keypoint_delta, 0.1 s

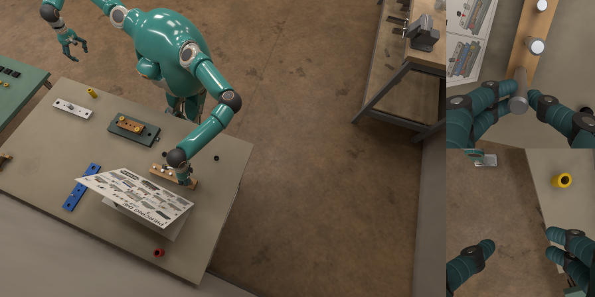R -796 915 965, -1 100 -1, -61 -1 -79, 53, tips 0 -36 145, 12 34 146, -12 34 146. L -187 999 298, 0 100 0, 17 0 99, 9, tips 0 14 145, 12 -11 146, -12 -13 147. Base. Camera 1983, -2 92 40, 100 2 0

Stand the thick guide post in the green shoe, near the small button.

R500500500503500504497500497t500500500i500501500m500501500 L500481500499500491501500509t500479490i500515494m500517493 B500500500
